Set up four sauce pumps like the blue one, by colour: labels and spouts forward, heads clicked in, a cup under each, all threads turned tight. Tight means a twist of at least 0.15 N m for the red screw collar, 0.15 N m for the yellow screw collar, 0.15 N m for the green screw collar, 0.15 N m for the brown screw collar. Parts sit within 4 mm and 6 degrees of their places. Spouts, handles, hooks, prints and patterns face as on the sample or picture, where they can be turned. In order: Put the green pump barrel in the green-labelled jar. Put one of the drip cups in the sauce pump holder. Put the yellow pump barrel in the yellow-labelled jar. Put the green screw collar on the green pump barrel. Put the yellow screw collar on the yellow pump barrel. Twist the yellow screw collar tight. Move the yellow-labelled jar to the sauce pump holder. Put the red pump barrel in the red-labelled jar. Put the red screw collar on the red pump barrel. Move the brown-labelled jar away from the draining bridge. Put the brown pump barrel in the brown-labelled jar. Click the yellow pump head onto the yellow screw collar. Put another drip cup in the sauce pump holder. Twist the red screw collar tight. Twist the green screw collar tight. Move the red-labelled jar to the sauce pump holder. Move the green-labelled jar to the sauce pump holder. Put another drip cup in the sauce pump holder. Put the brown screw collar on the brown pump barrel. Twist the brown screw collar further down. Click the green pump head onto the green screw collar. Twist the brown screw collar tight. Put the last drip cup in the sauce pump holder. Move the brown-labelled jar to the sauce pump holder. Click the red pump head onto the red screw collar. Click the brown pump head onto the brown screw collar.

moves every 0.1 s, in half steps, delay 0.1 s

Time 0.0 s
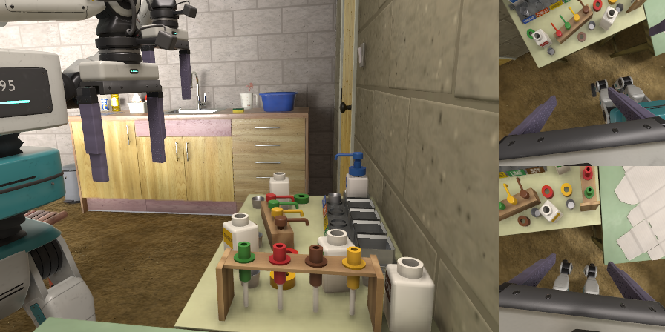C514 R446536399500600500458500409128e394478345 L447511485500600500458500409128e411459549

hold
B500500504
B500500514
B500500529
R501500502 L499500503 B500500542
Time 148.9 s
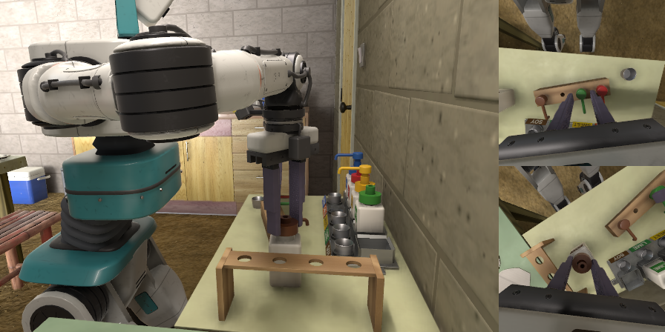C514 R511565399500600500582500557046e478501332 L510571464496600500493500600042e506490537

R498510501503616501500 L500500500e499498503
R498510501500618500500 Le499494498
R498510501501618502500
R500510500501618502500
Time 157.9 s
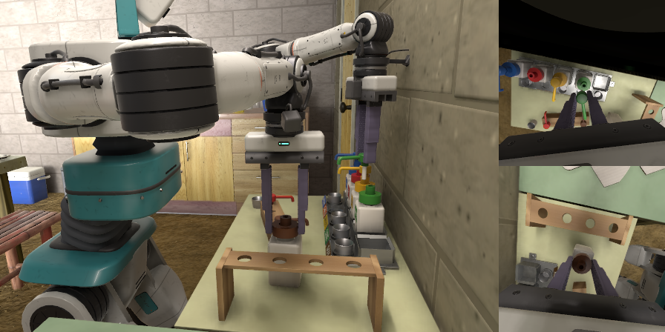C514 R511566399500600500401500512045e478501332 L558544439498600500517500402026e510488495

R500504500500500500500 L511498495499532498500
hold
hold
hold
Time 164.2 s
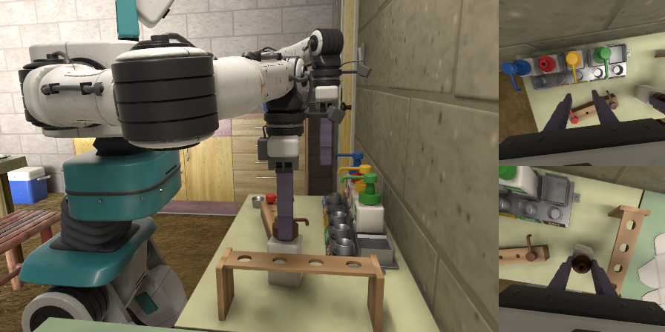C514 R511566399500600500474500403045e478503332 L539549461501600500483500402050e510491527

R498512501501618502500e500500500 L427530577
R498512501501618502500 L429528576
R498510501500616500500 L429528576
R498508501500616500500 L427528577
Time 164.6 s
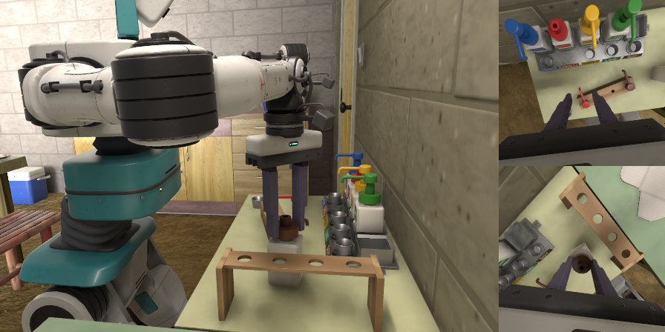C514 R511566399500600500408500460045e478503332 L523555478501600499483500402050e502494547

R498506501501596502500 L429532574
R498506501500550500500 L432542571
L440558564
L453576550
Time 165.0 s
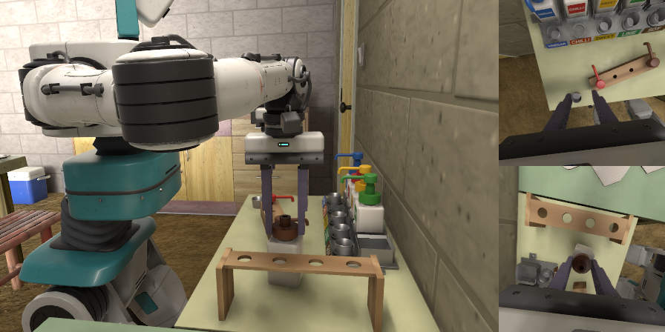C514 R511566399500600500401500513045e478503332 L508563494501600499483499402050e488498565

L467584535
L483576518e483520512
R500506500501500502513 L494554506
L499524503
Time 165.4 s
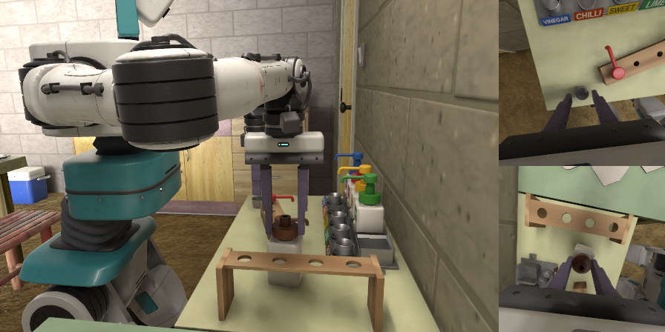C514 R511566399500600500401500514045e478503332 L501580500500600500482500402050e480505572

hold
hold
hold
hold
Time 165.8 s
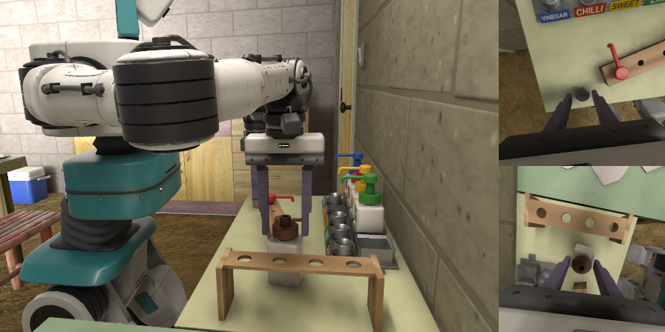C514 R511567399500600500401500514058e478503332 L501581500500600500483500402050e479506572

hold
hold
R500500500500454500500e500494500 L499512498
R500498500500408500500 L499524498
R500496500500392500500 L499528498
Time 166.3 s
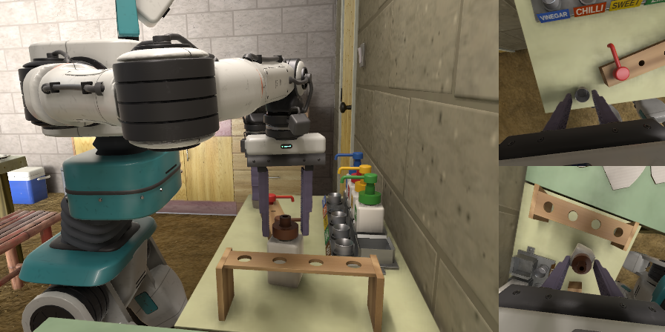C514 R511567399500600500401500489058e478503332 L501583500500600500483500402050e480506572

R501498502500392500500 L499526498500500500480
R501500502502392499500e500498500 L498516501
R500500500502392499500
R499500498500392500500
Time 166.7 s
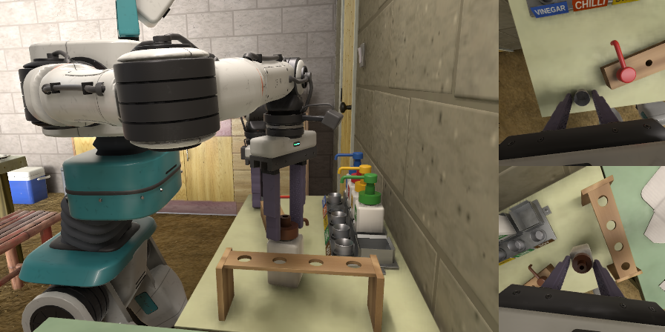C514 R511567400500600501441500420058e478503332 L501587500500600500483500402050e480508571

R500500500500392500500
R500500500500392500500e503494501
R500500500499392498500
R500500500499392498500 L500500500500500500494
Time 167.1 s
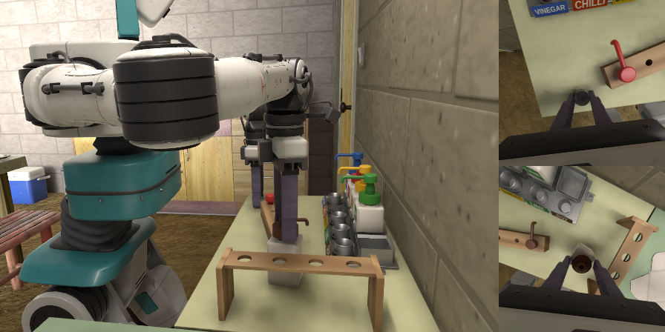C514 R511567400499600500509500400058e478503332 L501587500500600500483500402036e480508571

R500500500500392500500
R500500500500392500500
R500500500500392500500e499496498 L502496499
R500502500500392500500 L503474497
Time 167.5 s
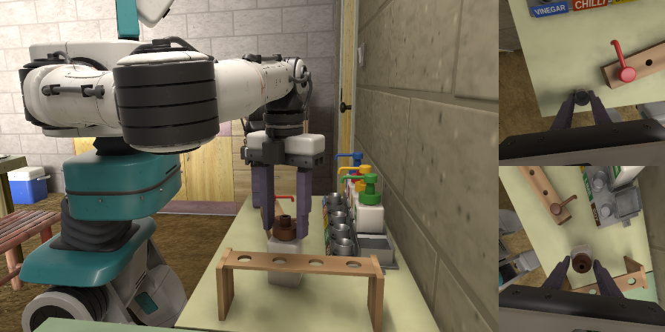C514 R511566400500600500585500448058e478504332 L501587500500600500483500402036e480508571

R500500500500400500500 L511454495
R500500500500438500500 L538450486
R500500500500478500500 L565458474
L580478467
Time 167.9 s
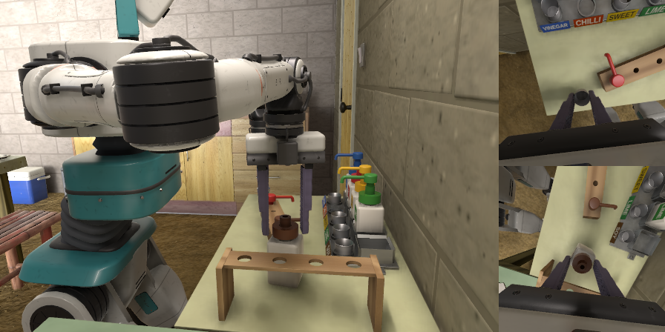C514 R511566400500600500600500504058e478504332 L507578498500600500483500402036e482505570

L586496465
L587502465
L589502464e545498449
L590502466e544492445
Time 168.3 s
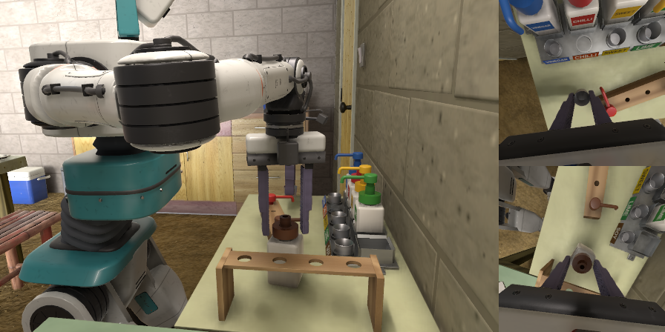C514 R511566400500600500600500505058e478504332 L526577490499600500483500402036e493505560

L590502466
L589504464
L586506467
L564516476
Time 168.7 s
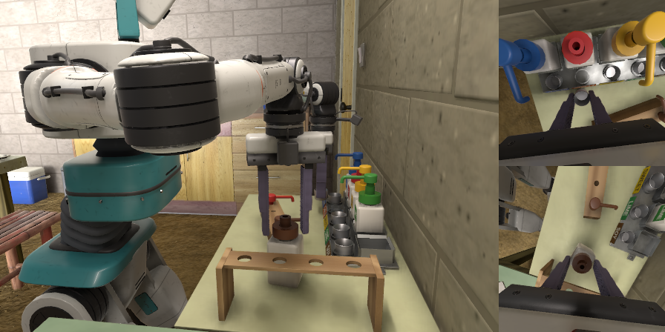C514 R511566400500600500600500504058e478504332 L546577482499600500483500402036e503504546

L540524486
L519520494
hold
hold
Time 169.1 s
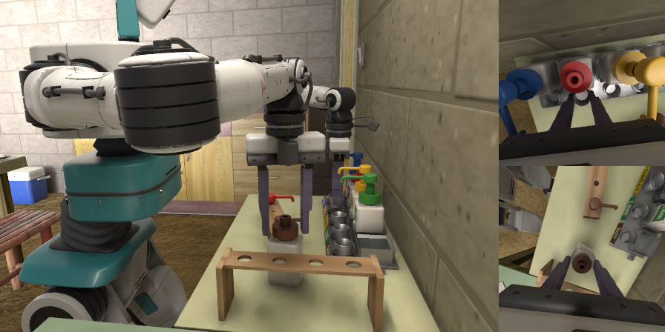C514 R511567400500600500600500504058e478504332 L553581479499600500483500402036e507507538

R500500500500500500480
hold
hold
hold
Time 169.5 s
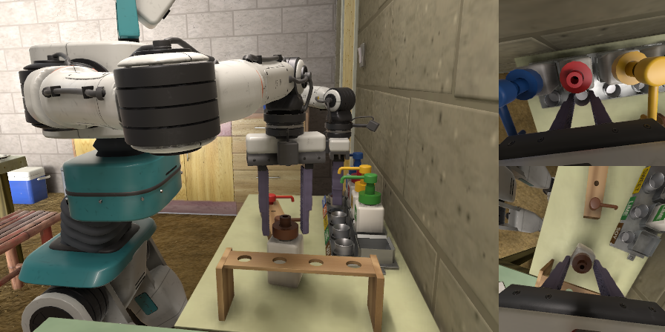C514 R511567400500600500600500504052e478504332 L553581479500600500483500402036e507507538

hold
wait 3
R500502500500544500500 L500510500
R500506500500588500500e500494500 L500520500
R500508500500604500500 L499524498
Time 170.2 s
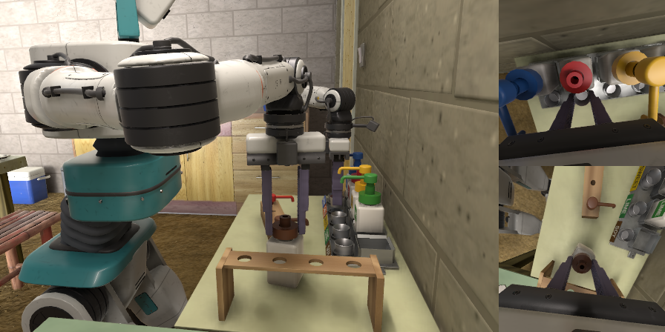C514 R511567400500600500600501491046e478504332 L553582479500600500483500402035e507507538

R500510500500604500500 L499522498500502500513
R500510500500604500500 L500514500
R500510500500604500500
R499510498500604500500
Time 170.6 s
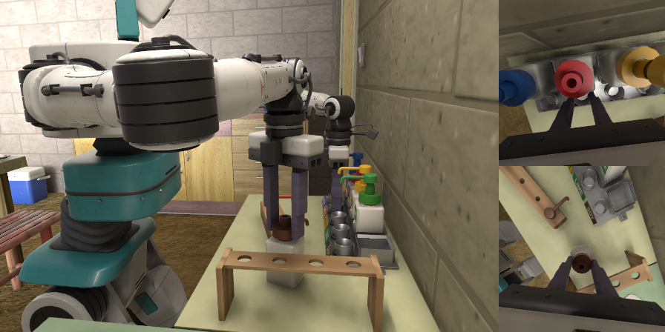C514 R511567400500600500563500423046e478504332 L553586479500600500482500402035e507509538

R499510498500606500500e501496502 L502500499
R500506500498606501500
R502500499498596501500
R506478500501560502500
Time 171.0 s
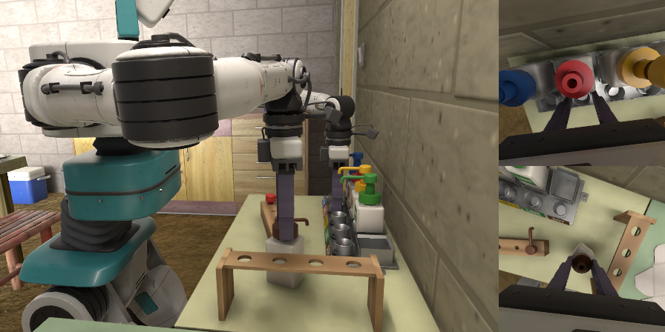C514 R511567400500600500488500401046e478503332 L553586479500600500482500402048e507509538

R514454504 L500496500
R526456511500498500500 L500470500
R538472515499490498500 L498444501500492500494
R550484518499488498500 L494436500500452500500
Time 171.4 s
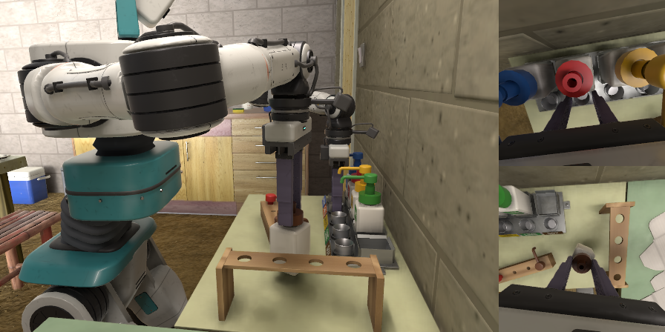C514 R514560401499600500464500407046e480500334 L553583479500600500482500402048e507508538

R556488520500488500500 L485438498501410502500
R554492519500488500500 L475444499501392502500
R550492518499488498500 L462454499501390502500
R552492520499488498500 L449470497501390502500
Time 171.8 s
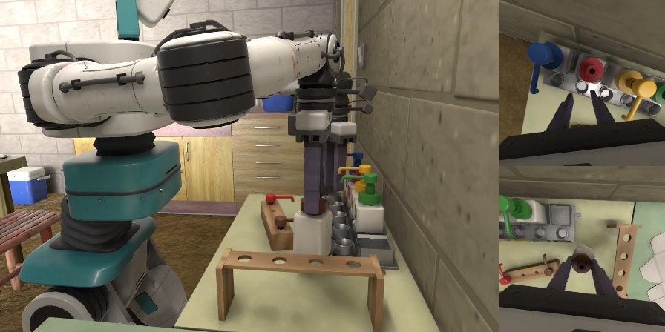C514 R524557405499600500471500404046e487499342 L551571479500600500528500404043e506502540

R555490521501488497500 L439484498501390502500
R552492520501490497500e522486537 L437498499501390504500e488490523
R550492518499490498500 L436506497501390504500
R552492520500488500500 L436512497503388503500
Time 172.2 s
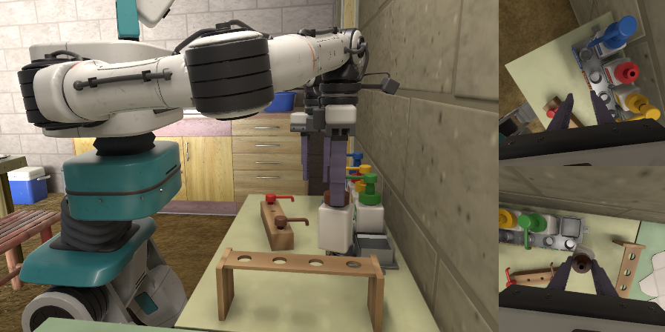C514 R537555409499600500481500402046e492498350 L537565479499600500594501466043e503499545

R555492521500488500500 L437516499503388503500
R555492521499488498500 L437516499503390501500
R550492518499488498500 L436514497503390501500
R545498516501490497500 L439512498503388503500
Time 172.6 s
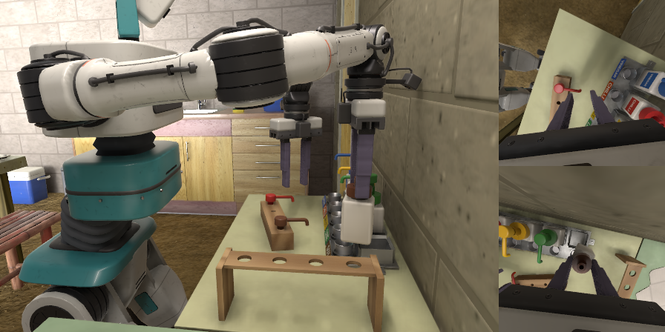C514 R549553414499600500490500400046e497496361 L523568478498600500588502548043e501500549

R542504514501490497500 L445512498503388503500e493500513
R528512510499488498500 L456510499503390503500e495494506
R512514505499490498500 L470506499503398501500
R503510501499494498500 L485504498503436501500
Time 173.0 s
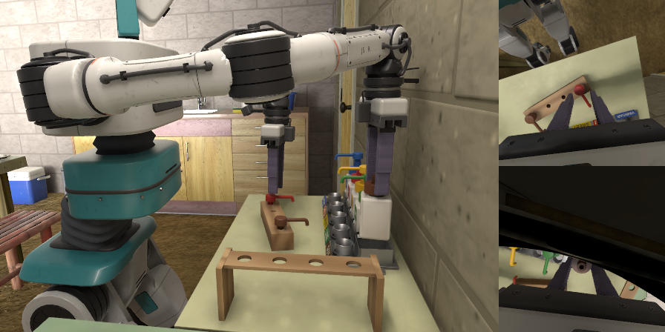C514 R557554417499600500499500400046e500496370 L511571477496600500522501598043e500500551

R500502500500498500500 L496500499501478502500
hold
L502500499500500500500
hold
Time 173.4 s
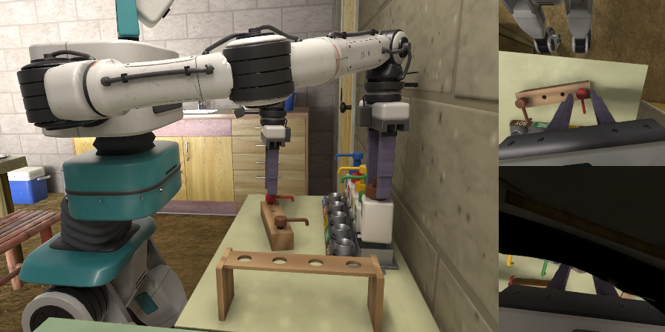C514 R558556417500600500502500400046e500497370 L509571477496600500493500600042e499500552

R499502498 L500502500
R498512501500494500500 L498512501500498500500
R499522503500490500500 L497524499
R501528502500490500500 L499528498
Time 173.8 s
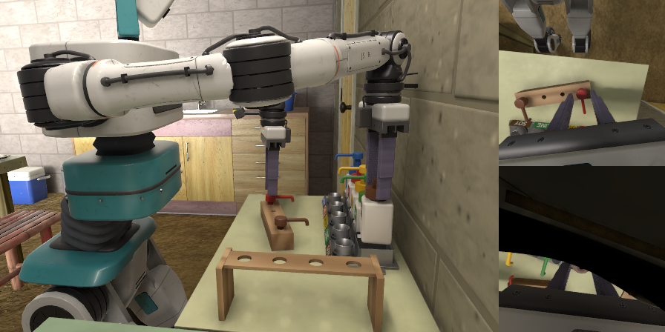C514 R558557417500600500503500400046e500498370 L509572477496600500493500600042e500501552

R500530500500490500500 L499526498500500500460
R500532500500492500500 L500516500500500500460
R500528500500502500500 L500506500500500500460
R500516500500526500500 L500500500
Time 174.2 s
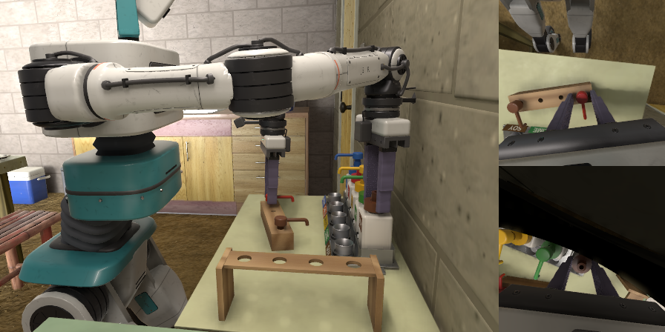C514 R557563418500600500511500401046e500501370 L509578477496600500492500600042e500503551

R500504500500550500500e497498497 L500500500500500500460
R500502500500560500500 L500500500
R500502500500558500500
R500502500500538500500
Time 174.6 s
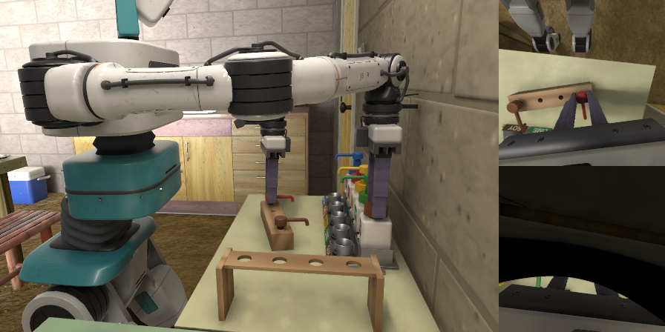C514 R558565418500600500480500402046e500502369 L509578477496600500492500600026e500503551

R500502500500514500490
R500502500
L500494500
L500470500
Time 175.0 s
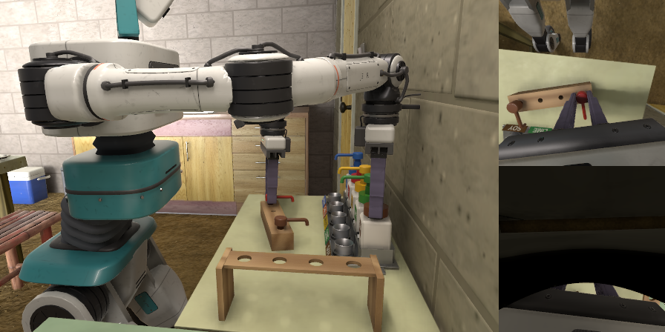C514 R557565418500600500465500406045e500502369 L509578477496600500492500600026e500503551

L502444499
L504422501
L511410501500508500500
L525416499498546501500
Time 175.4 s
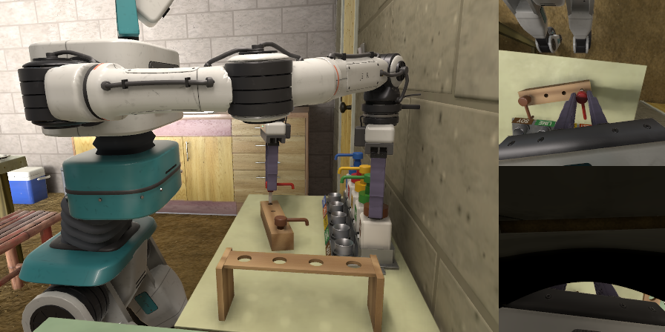C514 R557565418500600500465500406045e500502369 L509566477496600500492500600026e500498551

L537432499497588499500
L552450499497608499500
L563464500497612499500e511490480
L571476499497610497500e511494480
